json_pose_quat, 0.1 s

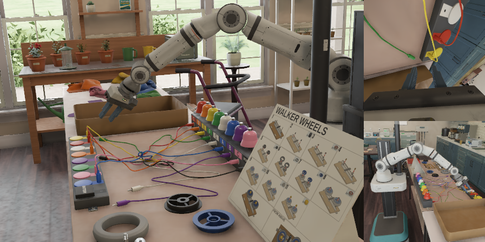R 379 765 907, 30 59 -75, -38 79 48, 34. Base. Camera -1252 827 1302, 95 -20 -26, -22 -97 -4
{"arm": {"position": [0.379, 0.765, 0.907], "rotation": [0.207, -0.140, 0.924, 0.289], "gripper": 0.034}, "base": [0.000, 0.000, 0.000]}

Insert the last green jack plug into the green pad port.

{"arm": {"position": [0.392, 0.764, 0.909], "rotation": [0.295, -0.310, 0.875, 0.225]}}
